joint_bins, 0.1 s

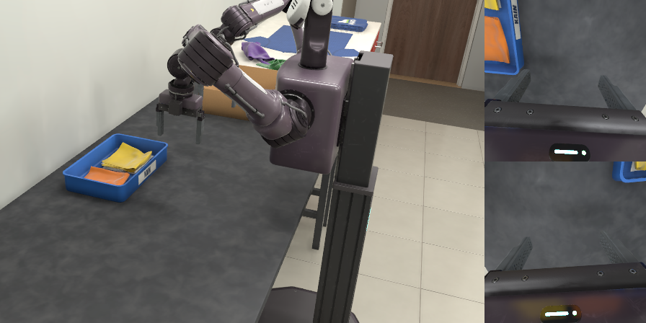R joints 147 40 -119 125 -74 38 80, 379 -152 218, 3 1 -100, 100 1 3, 105. L joints 147 41 -119 126 -75 38 79, 379 158 219, 3 -1 -100, -100 0 -3, 105. Torso joints 634. Base. Camera -175 1429 845, 25 -86 -45, -95 -30 6

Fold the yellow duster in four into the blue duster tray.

134 132 127 131 126 134 126 255 132 132 129 133 126 131 129 255 128 128 128 128
